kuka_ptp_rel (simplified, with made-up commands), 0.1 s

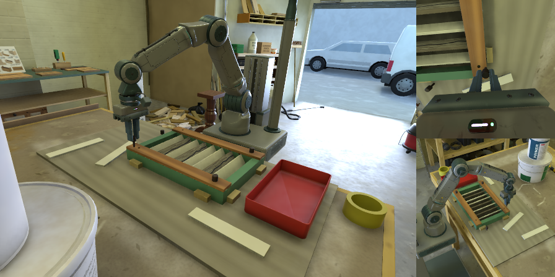R joints -1 32 -18 88 10 62 -110, 602 -115 118, 0 -1 -100, 100 1 0, 16. Torso joints 503. Base. Camera 1097 546 463, -76 -52 -40, -58 81 4

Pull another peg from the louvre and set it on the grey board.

PTP_REL {A1 0.52, A2 2.28, A3 0.49, A4 -3.11, A5 0.29, A6 0.76, A7 0.35}
GRIP(0.2)
SET_torso({t1 -0.9})
